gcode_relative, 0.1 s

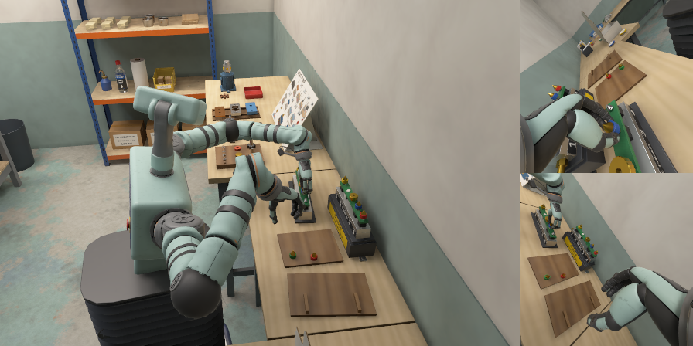R 349 -272 335, 0 0 -100, 98 17 0, 42, tips 13 12 105, 18 66 105, 3 67 105. L 566 127 98, 0 -1 -100, -1 100 -1, 15, tips 13 -26 104, 18 -55 105, 3 -53 104. Base. Camera 76 -1029 1002, 22 80 -55, 96 -27 -1

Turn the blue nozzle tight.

T1 G91 G1 X0.0 Y0.0 Z0.0 A0.0 B0.0 C0.0 S42.4
T2 G91 G1 X-1.3 Y-0.2 Z-0.1 A0.0 B-0.2 C-11.3 S0.4
